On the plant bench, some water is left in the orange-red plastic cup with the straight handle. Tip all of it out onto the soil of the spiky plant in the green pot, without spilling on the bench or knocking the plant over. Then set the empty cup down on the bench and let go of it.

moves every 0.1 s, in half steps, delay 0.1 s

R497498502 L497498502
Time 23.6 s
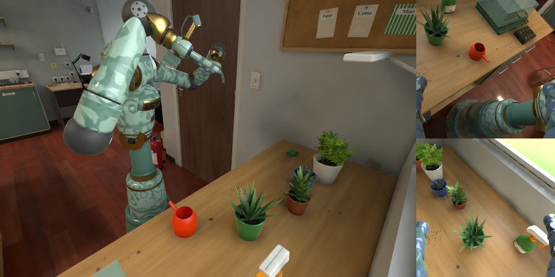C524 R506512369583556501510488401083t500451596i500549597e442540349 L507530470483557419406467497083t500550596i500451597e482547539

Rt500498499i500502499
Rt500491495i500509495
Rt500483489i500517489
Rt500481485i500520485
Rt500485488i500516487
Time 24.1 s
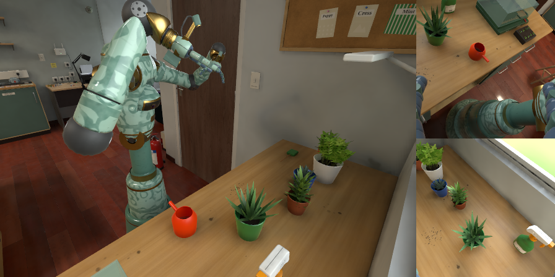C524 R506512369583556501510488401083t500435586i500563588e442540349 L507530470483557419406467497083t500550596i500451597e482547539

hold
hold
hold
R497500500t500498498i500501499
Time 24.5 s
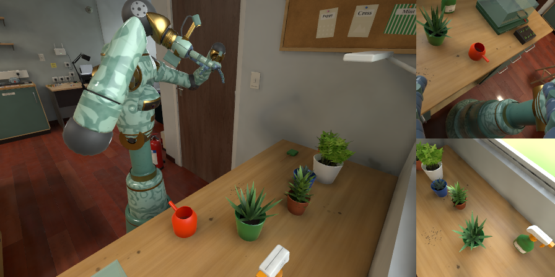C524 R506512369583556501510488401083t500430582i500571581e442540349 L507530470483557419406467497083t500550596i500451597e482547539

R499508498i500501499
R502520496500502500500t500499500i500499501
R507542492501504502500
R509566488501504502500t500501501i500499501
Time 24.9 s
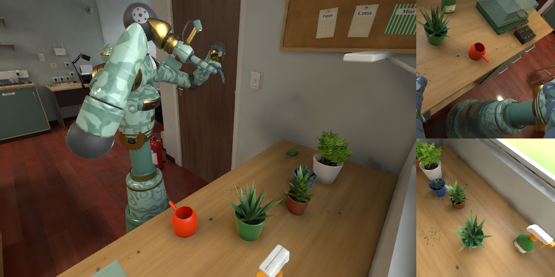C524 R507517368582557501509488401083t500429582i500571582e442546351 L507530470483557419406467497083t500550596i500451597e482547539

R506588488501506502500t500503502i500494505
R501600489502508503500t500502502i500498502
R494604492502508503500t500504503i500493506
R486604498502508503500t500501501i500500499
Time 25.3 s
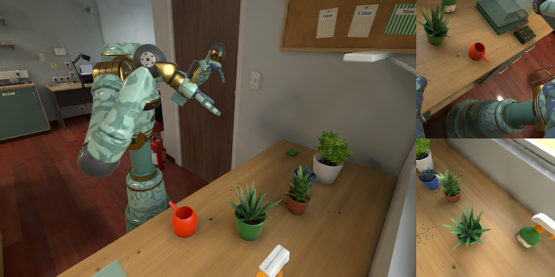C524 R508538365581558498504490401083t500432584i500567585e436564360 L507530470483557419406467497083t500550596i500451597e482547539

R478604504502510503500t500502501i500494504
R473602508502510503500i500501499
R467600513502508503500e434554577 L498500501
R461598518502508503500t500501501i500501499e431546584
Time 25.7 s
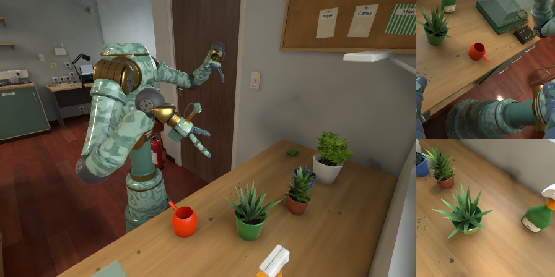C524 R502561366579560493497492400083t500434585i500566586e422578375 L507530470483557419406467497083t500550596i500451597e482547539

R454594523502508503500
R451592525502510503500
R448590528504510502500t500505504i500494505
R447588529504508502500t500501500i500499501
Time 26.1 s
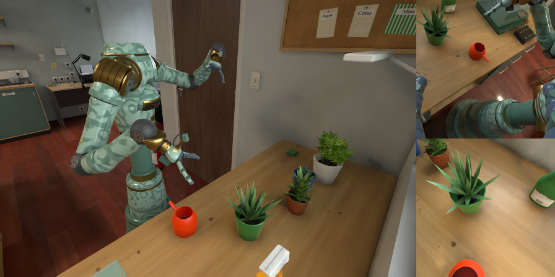C524 R492582372578562489490495401083t500435587i500564587e405582395 L507530470483556419406467497083t500550596i500451597e482547539

R443586532502508503500t500503502i500493504e437488592
R442586533502510503500t500500501i500500499
R442584533504512505500i500501499
R443586532504512505500i500501500
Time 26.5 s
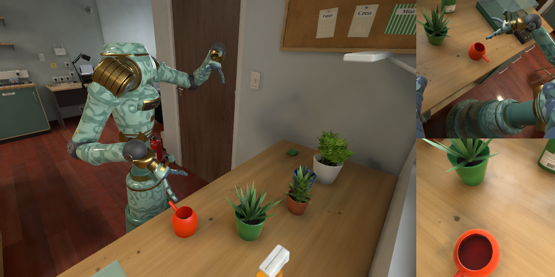C524 R480601379575564485483497402083t500437588i500561589e392578414 L507530470483556419406467497083t500550596i500451597e482547539

R448588531505512503500t500501500
R454588529507512505500t500498498
R472578519504512505500i500494503
R487562510504512505500t500508505i500484507
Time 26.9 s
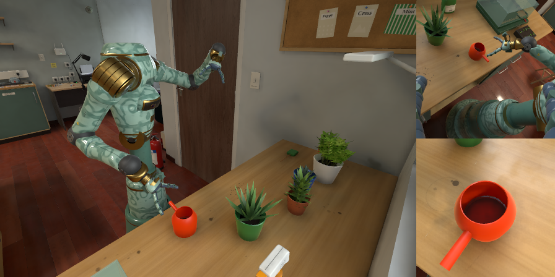C524 R471619385571567480474499403083t500436587i500560590e389574425 L507530470483556419406467497083t500550596i500451597e482547539

R497534502t500502501i500495503
Rt500510505i500487505
Rt500499499i500509495
Ri500509495 L496498498
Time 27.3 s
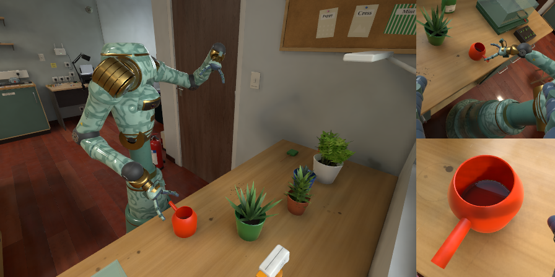C524 R471624385570569479471500404083t500443591i500550595e390575426 L507530470483556419406467497083t500550596i500451597e482547539

hold
hold
R496498498
hold
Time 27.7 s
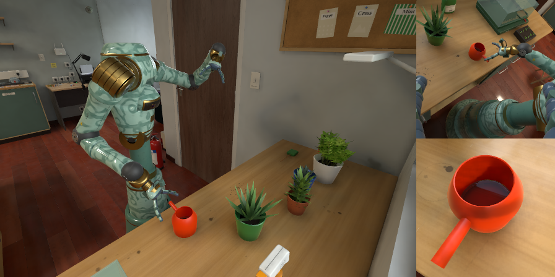C524 R471623385570569479471500404083t500439589i500560590e390575426 L507530470483556419406467497083t500550596i500451597e482547539

hold
hold
R515514493t500501501i500498501
R533528487t500505503i500492504
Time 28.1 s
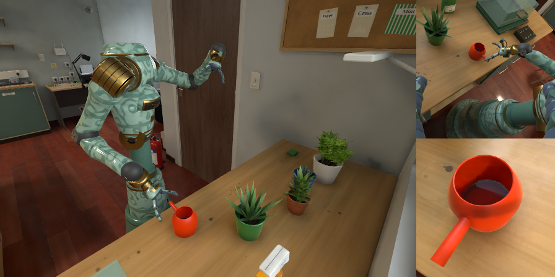C524 R472625385570569479471500404083t500440590i500559590e391576426 L507530470483556419406467497083t500550596i500451597e482547539

R539534485i500496503
R536534487t500504503i500497502
R528530491t500501501
R522522493t500506503i500490504
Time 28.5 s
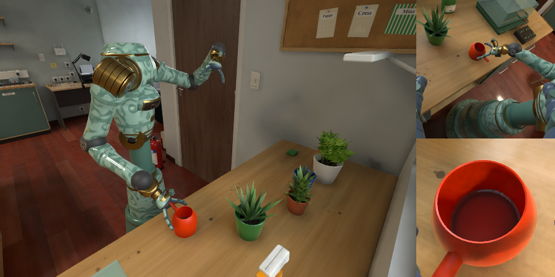C524 R480632382570569479471500404083t500444593i500555593e399582422 L508530470483556419406467497083t500550596i500451597e482547539

Rt500502501i500498501
R502502499t500507503i500490504
Rt500498499i500504499
Rt500503502i500492502
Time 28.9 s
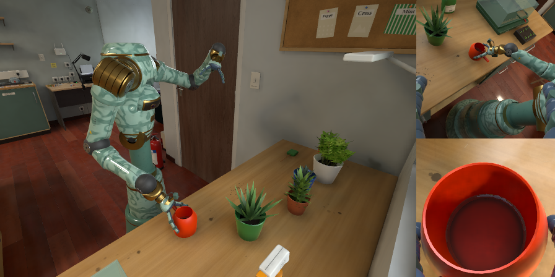C524 R482633382570569479471500404083t500449595i500548596e401583422 L507530470483556419406467497083t500550596i500451597e482547539

Rt500503501
Rt500508502i500493501
Rt500501501i500495500
Rt500504502i500493502
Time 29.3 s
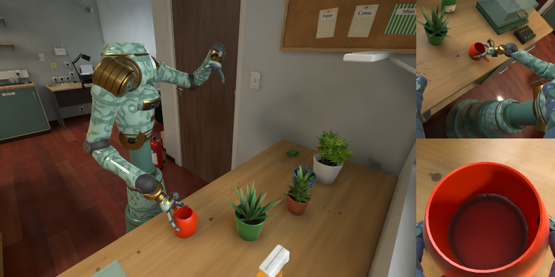C524 R482633382570569479471500404080t500453596i500544597e401583422 L507530470483556419406467497083t500550596i500451597e482547539

Rt500510503i500484503
Rt500518504i500475502
Rt500516503i500474501
Ri500473501
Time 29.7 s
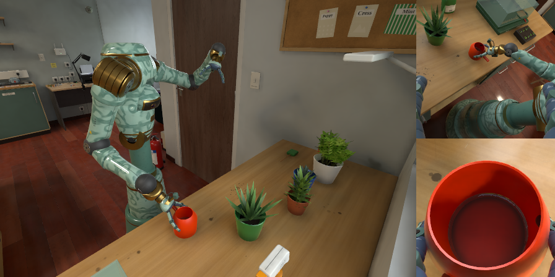C524 R482633382570569479471500404077t500455597i500543597e401583422 L507530470483556419406467497083t500550596i500451597e482547539

hold
Ri500474501
hold
hold
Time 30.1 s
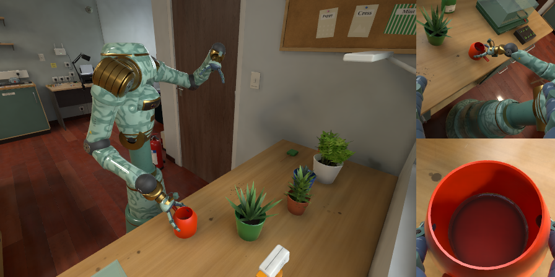C524 R482633382570569479471500404076t500456597i500543597e401583422 L507530470483556419406467497083t500550596i500451597e482547539

R499490498
R499476498
R499452498e499496518
R500430500e499496521
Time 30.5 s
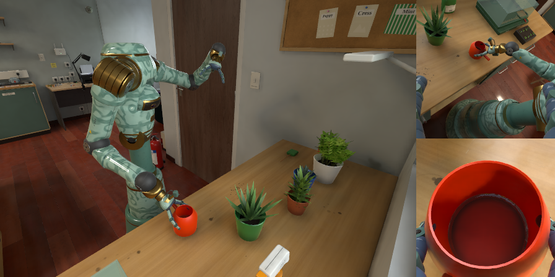C524 R482628382570569479471500404076t500456597i500543597e400582424 L507530470483556419406467497083t500550596i500451597e482547539

R506410501504500502500
R513398500510500503500
R523394500517498505500
R531396501521498507500
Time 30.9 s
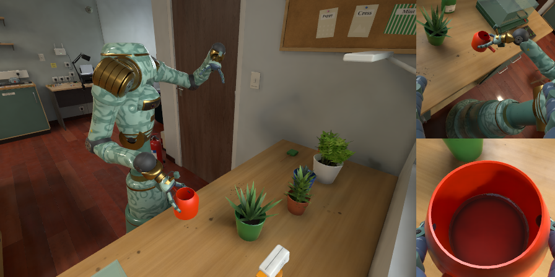C524 R485607382568572484472506404076t500456597i500543597e403584422 L507530470483556419406467497083t500550596i500451597e482547539

R541400504526498507500
R549408505530496509500e604532431
R558420506533496513500e616520417
R565432508534496514500e608500401
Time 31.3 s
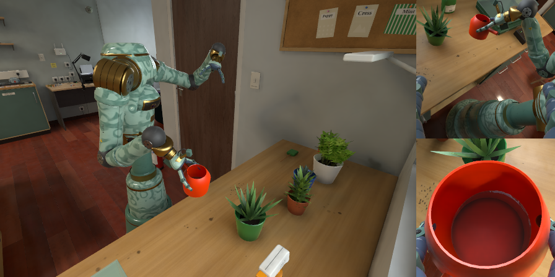C524 R496587384563578502473525407076t500456597i500543597e423590407 L508530470483556419406467497083t500550596i500451597e482547539

R569448507535496513500t500512502i500473501e596484402
R571460506535496513500e590474420
R575472508534496514500e583470435
R577480511534498514500e575464446
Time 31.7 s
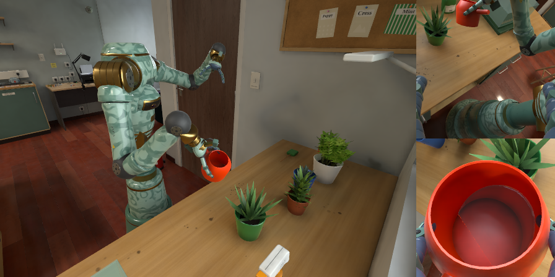C524 R512579385554580525472545415076t500456597i500543597e442585389 L507530470483556419406467497083t500550596i500451597e482547539

R577488511534498511500e568462457
R573494509531498511500e561464468
R555498505525498509500e549474485
R535500503517500505500
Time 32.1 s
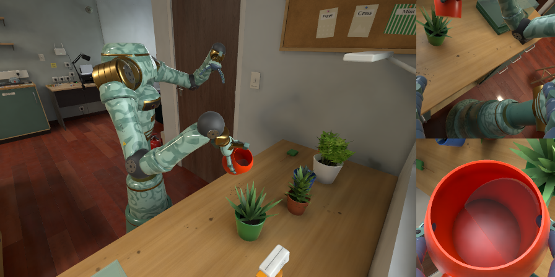C524 R528577387547577543468561427076t500456597i500543597e455578382 L508530470483557419406467497083t500550596i500451597e482547539

R515500503507500502500
R502498503
Rt500515502i500474500
hold
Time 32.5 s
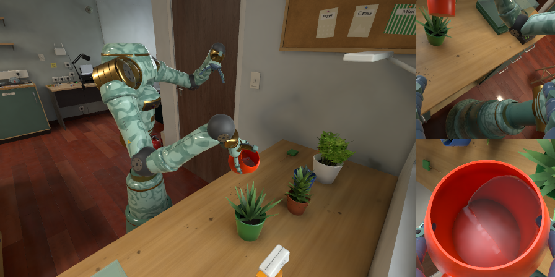C524 R530578388546576546468562429076t500456597i500543597e457577382 L507530470483557419406467497083t500550596i500451597e482547539

hold
hold
R497498502
hold
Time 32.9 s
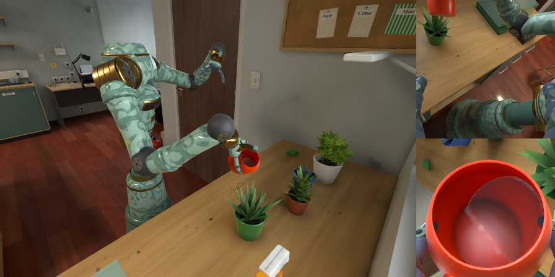C524 R530578388546576546468562429075t500458597i500544597e457577382 L507530470483557419406467497083t500550596i500451597e482547539

hold
hold
hold
hold
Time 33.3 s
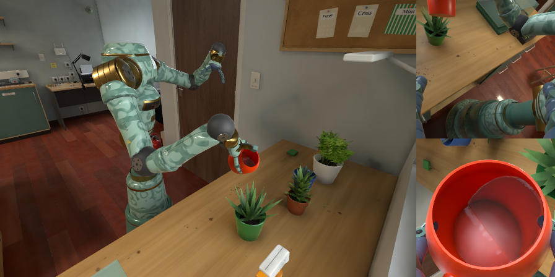C524 R530578388546576546468562429075t500458597i500544597e457577382 L507530470483556419406467497083t500550596i500451597e482547539

hold
hold
hold
hold
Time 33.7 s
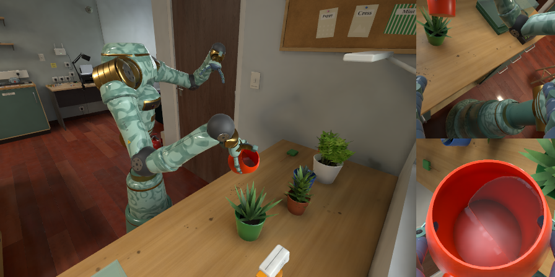C524 R530578388546576546468562429075t500458597i500544597e457577382 L507530470483556419406467497083t500550596i500451597e482547539

hold
hold
hold
hold
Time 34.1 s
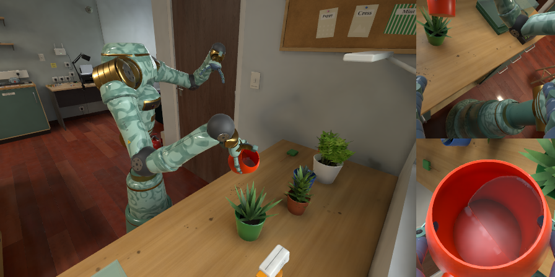C524 R530578388546576546468562429075t500458597i500544597e457577382 L507530470483556419406467497083t500550596i500451597e482547539

hold
hold
hold
hold
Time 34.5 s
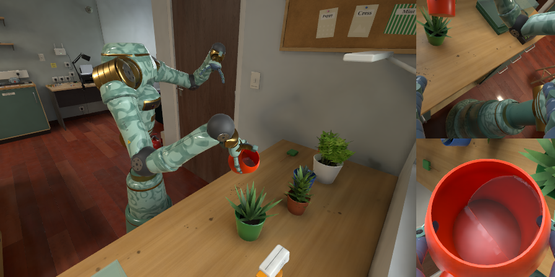C524 R530578388546576546468562429074t500458597i500543597e457577382 L507530470483556419406467497083t500550596i500451597e482547539

hold
hold
hold
hold
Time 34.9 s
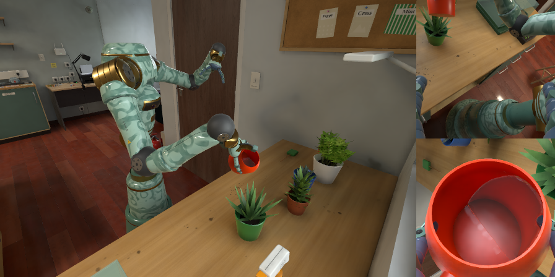C524 R530578388546576546468562429075t500458597i500544597e457577382 L507530470483556419406467497083t500550596i500451597e482547539

hold
hold
hold
hold
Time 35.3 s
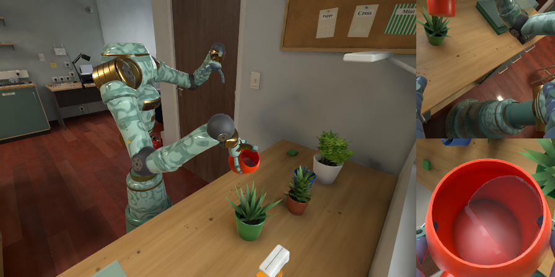C524 R530578388546576546468562429075t500458597i500544597e457577382 L507530470483556419406467497083t500550596i500451597e482547539

R498496501503502500500
R498496501506502501500e501494492
R498496501507504502500e499492486
R499496498509506505500t500515501i500472500
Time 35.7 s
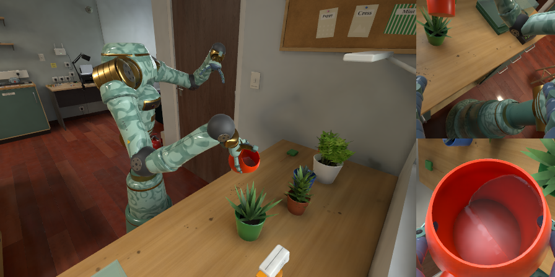C524 R530577388546575547466564432075t500458597i500544597e457576381 L507530470483556419406467497083t500550596i500451597e482547539

R500498500516508508500
R503500500523510507500
R504504499527512509500
R504510499529512511500
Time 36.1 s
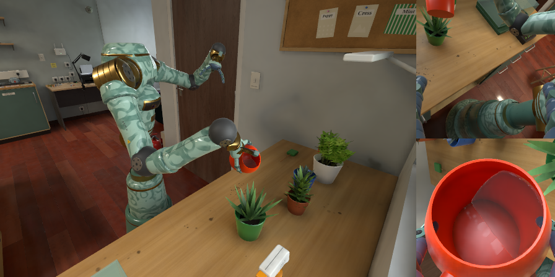C524 R531578388545569556457572445074t500458597i500543597e458576382 L507530470483556419406467497083t500550596i500451597e482547539

R505510496529512508500
R503506498528512506500
R503502498522512506500
R500500497515510503500
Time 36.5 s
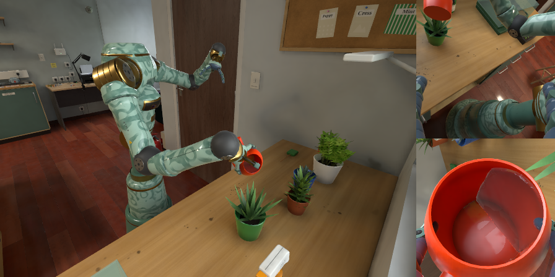C524 R533579388547560565449578465074t500458597i500543597e459577384 L507530470483557419406467497083t500550596i500451597e482547539

R500498497514508502500
R500498500514506502500
R500496500514506502500
R500496500514508502500
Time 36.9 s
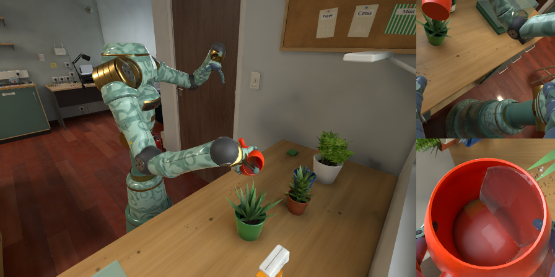C524 R533579387550554568446580474074t500458597i500543597e459577385 L507530470483557419406467497083t500550596i500451597e482547539

R500498500514508502500
R498498501513506500500
R498498501513506500500
R500498503514508502500
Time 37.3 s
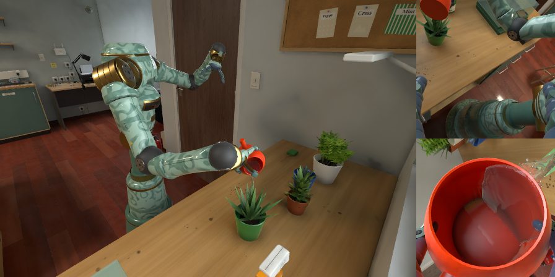C524 R534579387553547571444582487074t500458597i500543597e459579386 L507530470483557419406467497083t500550596i500451597e482547539

R500498500514508502500
R500498500513506500500
R500498500514506499500
R500500500516508500500
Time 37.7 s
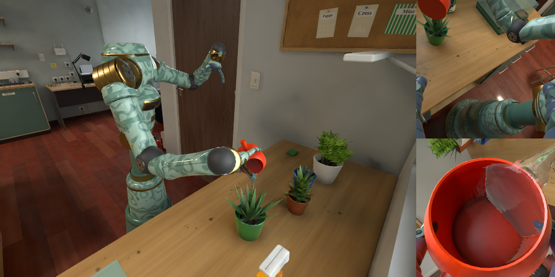C524 R535579387557539572444583499074t500458597i500543597e458579388 L507530470483557419406467497083t500550596i500451597e482547539

R499500498516508500500
R499500496516508500500e507502515
R501500494519510498500
R501500494522510498500
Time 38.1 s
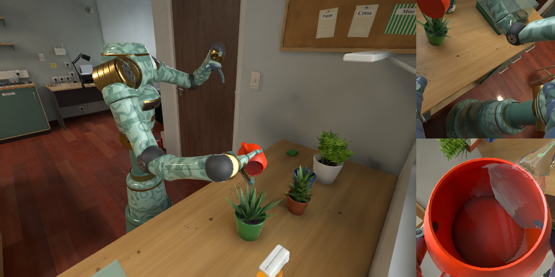C524 R535579386562530573444582514074t500458597i500543597e459580391 L507530470483556419406467497083t500550596i500451597e481547539

R501500494522510498500
R499500493523512497500
R499500493523512497500
R498500491523512497500
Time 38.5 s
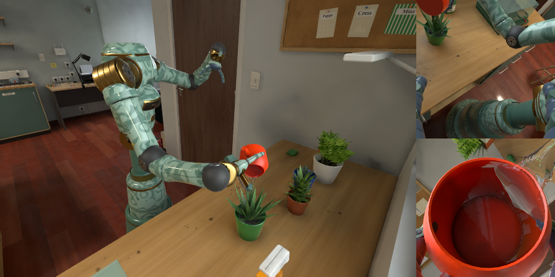C524 R536579385568517571447579532074t500458597i500543597e458582394 L507530470483556419406467497083t500550596i500451597e481547539

R499496488522512496500
R499494488522512496500
R497490487525512496500
R496488485526514495500
